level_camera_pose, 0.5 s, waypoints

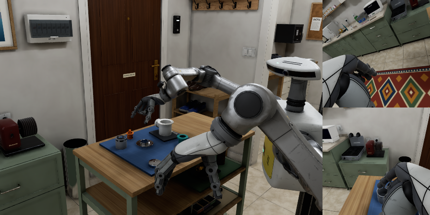R -95 442 1217, -48 78 -41, -61 4 79, 60, tips 10 -1 134, 16 104 136, 7 47 80, -11 44 72. L 69 355 533, 0 100 0, 98 0 -20, 104, tips 9 10 133, 25 -112 135, 7 -113 135, -11 -113 131. Camera 1511, 1 30 95, 100 -2 0
R476610554452578459439504579060t500500500i500500500m500500500r500500500 L517589383500600500598500480104t500500500i500500500m500500500r500500500

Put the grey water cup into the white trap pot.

R455638580468593484455500589061t500499500
